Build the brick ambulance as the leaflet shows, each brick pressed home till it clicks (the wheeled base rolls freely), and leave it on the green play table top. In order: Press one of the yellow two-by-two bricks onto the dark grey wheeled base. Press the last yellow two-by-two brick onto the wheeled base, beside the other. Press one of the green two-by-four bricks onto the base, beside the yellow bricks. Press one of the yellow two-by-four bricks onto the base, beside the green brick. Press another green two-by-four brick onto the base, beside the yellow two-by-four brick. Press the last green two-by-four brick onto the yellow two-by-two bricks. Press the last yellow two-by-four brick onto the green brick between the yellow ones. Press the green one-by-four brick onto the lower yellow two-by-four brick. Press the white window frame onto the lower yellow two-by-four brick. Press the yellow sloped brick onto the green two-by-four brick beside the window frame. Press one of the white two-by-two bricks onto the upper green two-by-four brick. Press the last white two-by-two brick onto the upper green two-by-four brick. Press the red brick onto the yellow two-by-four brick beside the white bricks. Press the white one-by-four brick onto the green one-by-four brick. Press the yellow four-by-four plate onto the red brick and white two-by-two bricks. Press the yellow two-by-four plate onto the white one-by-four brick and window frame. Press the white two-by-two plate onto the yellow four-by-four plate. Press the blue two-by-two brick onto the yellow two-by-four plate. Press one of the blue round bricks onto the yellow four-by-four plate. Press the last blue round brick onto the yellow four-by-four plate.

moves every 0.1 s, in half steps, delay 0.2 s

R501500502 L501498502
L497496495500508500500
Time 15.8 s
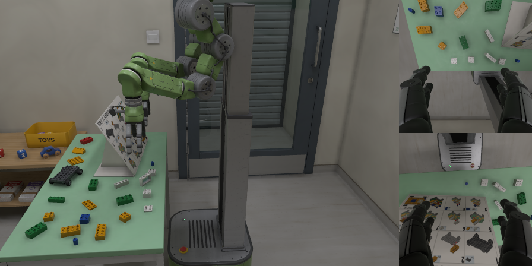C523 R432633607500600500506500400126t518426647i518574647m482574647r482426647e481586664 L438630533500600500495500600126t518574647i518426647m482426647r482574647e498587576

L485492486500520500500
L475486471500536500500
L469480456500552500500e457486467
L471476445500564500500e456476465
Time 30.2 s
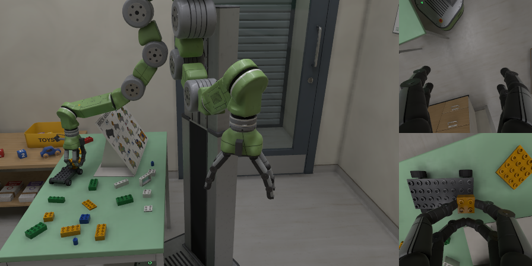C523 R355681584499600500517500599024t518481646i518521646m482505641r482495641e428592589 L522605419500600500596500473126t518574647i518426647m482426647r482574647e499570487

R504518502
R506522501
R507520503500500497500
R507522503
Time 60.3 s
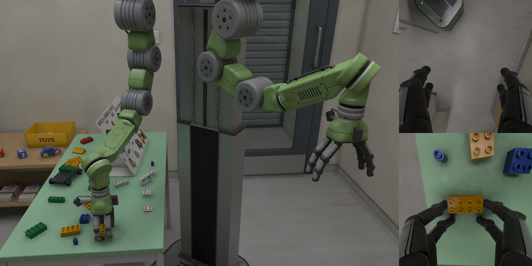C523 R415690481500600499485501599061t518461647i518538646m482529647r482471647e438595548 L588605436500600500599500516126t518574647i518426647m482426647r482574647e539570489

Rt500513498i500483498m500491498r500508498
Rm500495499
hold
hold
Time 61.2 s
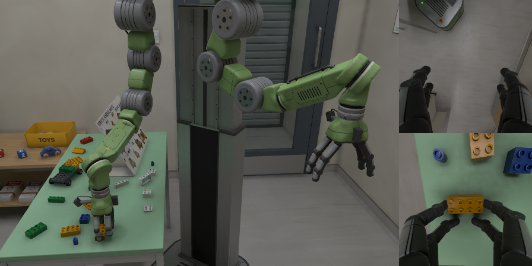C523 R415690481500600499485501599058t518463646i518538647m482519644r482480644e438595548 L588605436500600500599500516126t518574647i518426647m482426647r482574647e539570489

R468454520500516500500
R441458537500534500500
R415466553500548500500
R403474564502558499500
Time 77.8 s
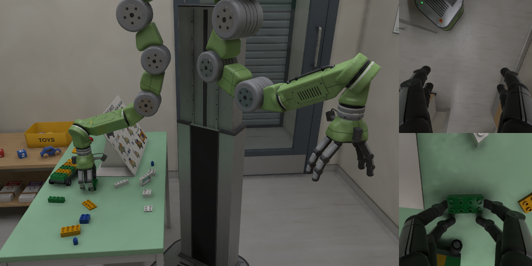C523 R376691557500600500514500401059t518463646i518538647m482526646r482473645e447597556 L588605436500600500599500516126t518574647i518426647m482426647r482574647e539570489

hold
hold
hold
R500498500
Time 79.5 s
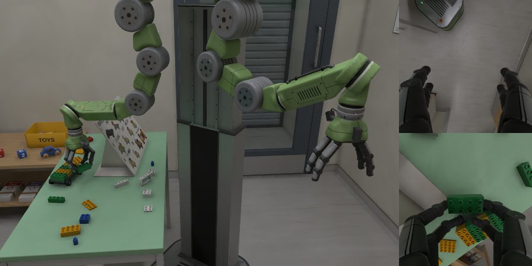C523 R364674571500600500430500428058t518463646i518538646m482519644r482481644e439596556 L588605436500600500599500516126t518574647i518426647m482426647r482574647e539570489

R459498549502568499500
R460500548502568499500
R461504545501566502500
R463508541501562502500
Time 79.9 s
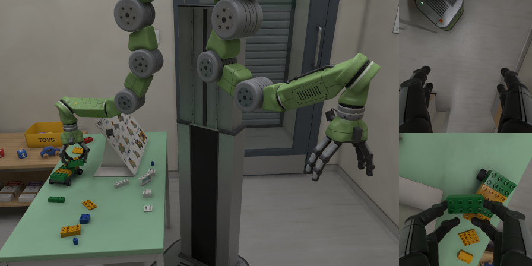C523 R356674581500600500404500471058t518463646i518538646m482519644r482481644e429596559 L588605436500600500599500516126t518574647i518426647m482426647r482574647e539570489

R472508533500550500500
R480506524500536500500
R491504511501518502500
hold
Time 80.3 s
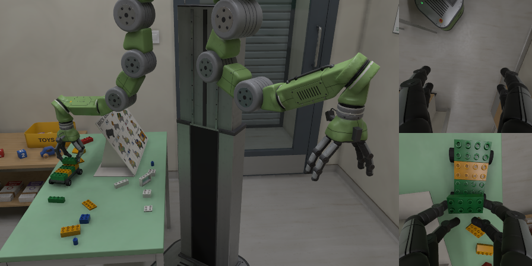C523 R349675589500600500401500512058t518463646i518538646m482519644r482481644e420595564 L588605437500600500599500516126t518574647i518426647m482426647r482574647e539570489

hold
R501498502
Rt500515498i500478496m500496499r500504499
R501502502t500526494i500463489m500482493r500518493
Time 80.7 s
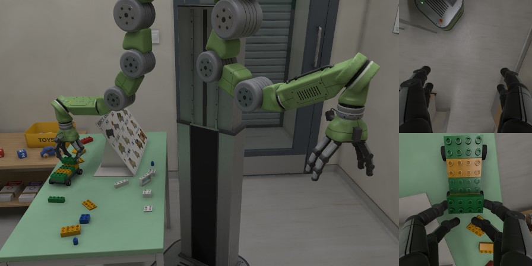C523 R348676590500600500401500517058t518463646i518538646m482519644r482481644e418595564 L588605436500600500599500516126t518574647i518426647m482426647r482574647e539570489

R503506500497500500500t500536487i500450479m500470484r500530484
R503508500t500536487m500475486r500525486
R501508502t500539486i500447477m500482490r500518490
R503514500r500518491
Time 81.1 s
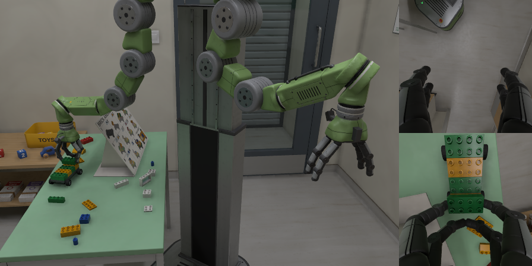C523 R348677590500600499401500517056t518465646i518537646m482505638r482495638e418595564 L588605436500600500599500516126t518574647i518426647m482426647r482574647e539570489

R504520499
R506526498
R508532497
hold
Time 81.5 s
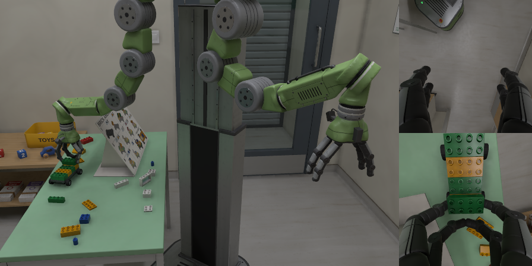C523 R348678590499600499401499517056t518465646i518537646m482505639r482495639e418595565 L588605436500600500599500516126t518574647i518426647m482426647r482574647e539570489

hold
R504514499t500529491i500458486m500486492r500514492
R502502499500500500500t500510498i500484498m500495498r500505498
R500502500t500499500i500500501m500501500r500499500
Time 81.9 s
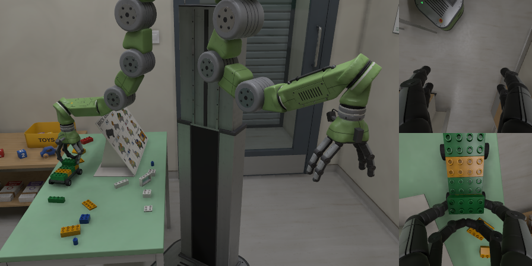C523 R348678590499600498401499517056t518465646i518538646m482505639r482495639e417595565 L588605436500600500599500516126t518574647i518426647m482426647r482574647e539570489

R500502500t500499500i500501500
R503500500t500499500i500502500m500501500r500499500
Rt500499500i500502500m500502500r500498500
R500498500t500495500i500505500m500508502r500492502
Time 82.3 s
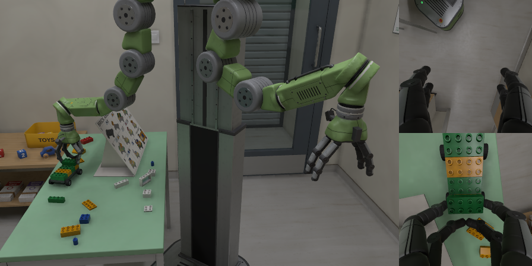C523 R348678590499600498401499517061t518462646i518540647m482507640r482493640e418595565 L588605436500600500599500516126t518574647i518426647m482426647r482574647e539570489

R500494500t500490500i500511500m500524505r500476505
R500476500501494502500t500490500i500511500m500532506r500468506
R502458496501486502500t500501500i500499500m500520504r500479504
R505444477500466500500t500499501i500501500m500515502r500484502
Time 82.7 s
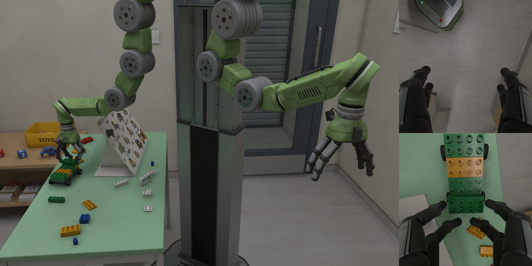C523 R348677590499600498401499517076t518455646i518547647m482521643r482479643e418595565 L588605436500600500599500516126t518574647i518426647m482426647r482574647e539570489

R509442454500446497500t500496501i500504500m500512501r500487501e518488484
R512446437500434497500t500495501i500505500
R514454426500428500500t500499500i500501500m500507500
R515462421500426500500i500498500
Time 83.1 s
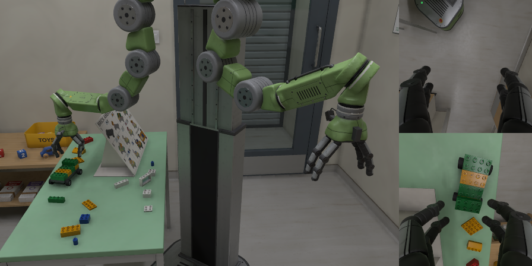C523 R349666584499600499401499488083t518451647i518551647m482543647r482456647e422594562 L588605437500600500599500516126t518574647i518426647m482426647r482574647e539570489

R517468417499426498500i500496500
R517476414499426498500
R519482413499428498500
R522490413499428498500
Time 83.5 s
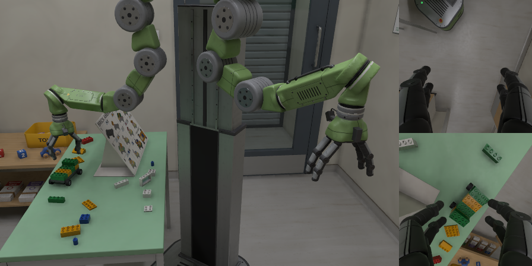C523 R353658567499600499421499439081t518452647i518550647m482547647r482453647e429593558 L588605436500600500599500516126t518574647i518426647m482426647r482574647e539570489

R522494413499426498500
R523500412499426498500
R523502412497428500500
R526508415497428500500
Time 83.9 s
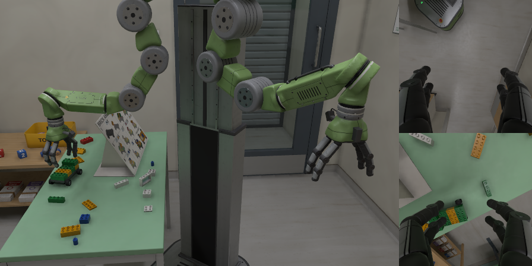C523 R357656548501600500463500407080t518452647i518548647m482548647r482452647e433592556 L588605436500600500599500516126t518574647i518426647m482426647r482574647e539570489

R527512417497428500500
R528516416498428501500
R530516418498428501500
R531518419500428500500
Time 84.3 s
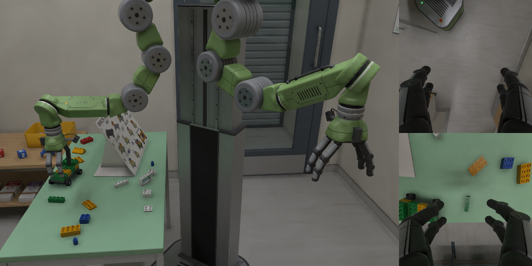C523 R362658530501600500516500401080t518452647i518548647m482548647r482452647e435592554 L588605436500600500599500516126t518574647i518426647m482426647r482574647e539570489

R532522421499428498500
R532524421497428500500
R533526422497428500500
R534528424497428500500
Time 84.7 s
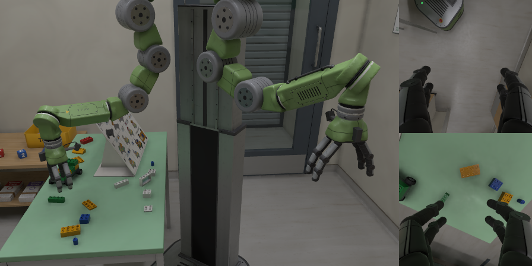C523 R369662512501600501564500423080t518452647i518548647m482548647r482452647e434592552 L588605436500600500599500516126t518574647i518426647m482426647r482574647e539570489

R537530424497428500500
R535532426497428500500
R535534426497428500500
R535536431497432500500
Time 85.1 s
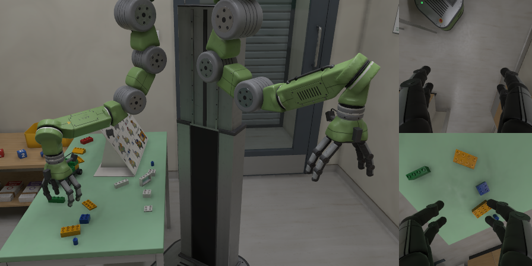C523 R376668496500600501594500466080t518452647i518548647m482548647r482452647e432593548 L588605436500600500599500516126t518574647i518426647m482426647r482574647e539570489

R532536438497436500500
R525530453497448500500
R517522466497462500500
R508510484497480500500
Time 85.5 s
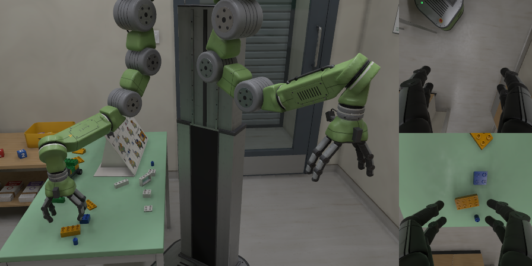C523 R383676481500600501599499514080t518452647i518548647m482548647r482452647e428593540 L588605436500600500599500516126t518574647i518426647m482426647r482574647e539570489

R502502496
hold
hold
hold
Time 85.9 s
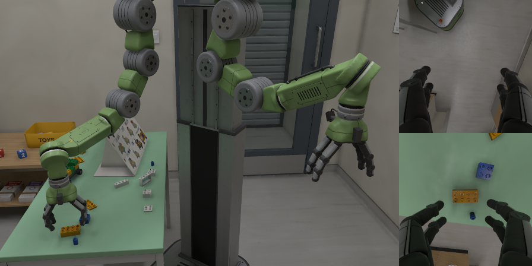C523 R385678478501600500596499527080t518452647i518548647m482548647r482452647e427593537 L588605436500600500599500516126t518574647i518426647m482426647r482574647e539570489

hold
R500528503
R500554503t500502500i500498500m500497500r500502500
R501556504500500503500t500508500i500492500m500492500r500508500
R500540503t500511500i500489500m500488500r500512500
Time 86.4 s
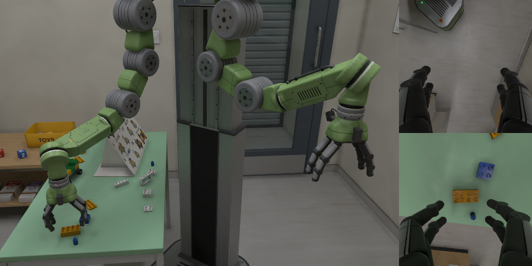C523 R385680478501600500596499527080t518452647i518548647m482548647r482452647e427593537 L588605436500600500599500516126t518574647i518426647m482426647r482574647e539570489

R500526503t500510500i500488500m500488500r500512500
R501514502t500510500i500488500m500488500r500512500
R501506502t500501500i500500499m500488500r500512500
Rt500503499i500496499m500498499r500502499
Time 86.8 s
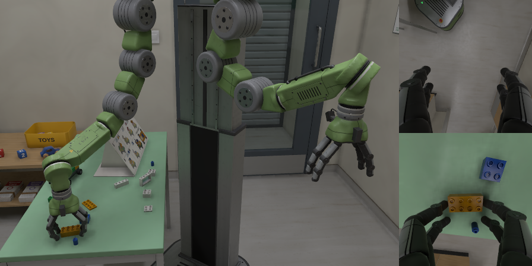C523 R385690478500600500596500527061t518462647i518539647m482537647r482463647e425593534 L588605436500600500599500516126t518574647i518426647m482426647r482574647e539570489

R500504503t500507498i500490498m500496498r500504498
R500504503t500511498i500485498m500493497r500507497
hold
Rt500512499i500482498m500492499r500508499
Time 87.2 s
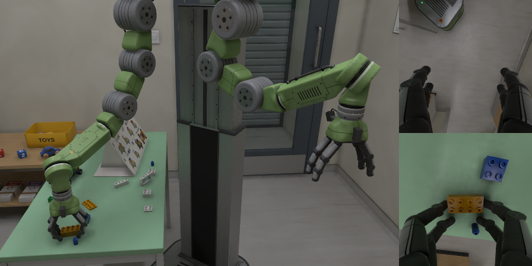C523 R385691478499600500596501527059t518463647i518538646m482529646r482471646e425593534 L588605436500600500599500516126t518574647i518426647m482426647r482574647e539570489

hold
Rt500512498i500483498
hold
hold
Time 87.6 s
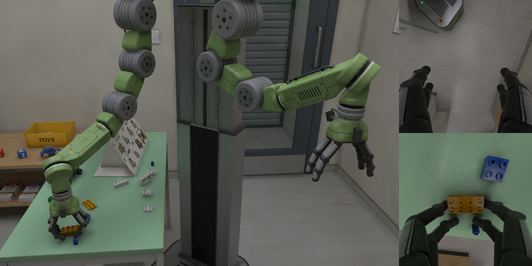C523 R385691478499600500596501527058t518464647i518538646m482520644r482480644e425593534 L588605436500600500599500516126t518574647i518426647m482426647r482574647e539570489

R502498503
R501494504
R499478506
R495458511
R482450537499504498500
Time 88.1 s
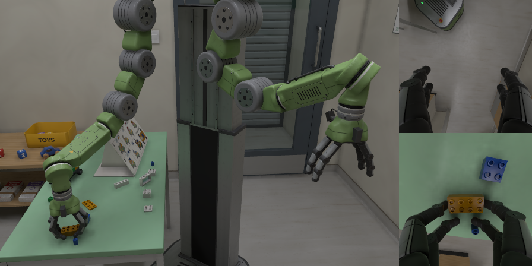C523 R385690478500600500596500527058t518464647i518538646m482519644r482481644e425594534 L588605436500600500599500516126t518574647i518426647m482426647r482574647e539570489

R467450568500506500500
R458458596500512500500e520494552
R452468612502516499500
R452478622502518499500
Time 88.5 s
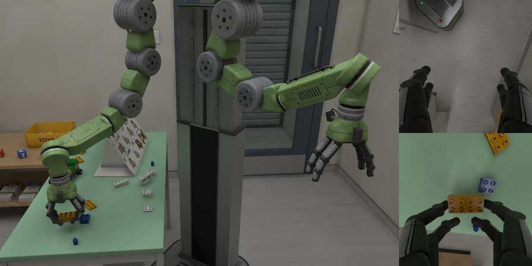C523 R380680487499600499597501524058t518464647i518538646m482519644r482481644e429594542 L588605436500600500599500516126t518574647i518426647m482426647r482574647e539570489

R452482622502518499500
R452488622503518500500
R451490624503518500500
R448490623501518502500
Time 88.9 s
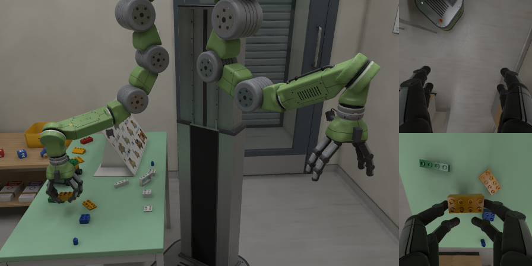C523 R371675512500600499599500511058t518464647i518538646m482519644r482481644e433593551 L588605436500600500599500516126t518574647i518426647m482426647r482574647e539570489

R448490623501518502500
R445490623503518500500
R444490621503518500500
R442490622503518500500
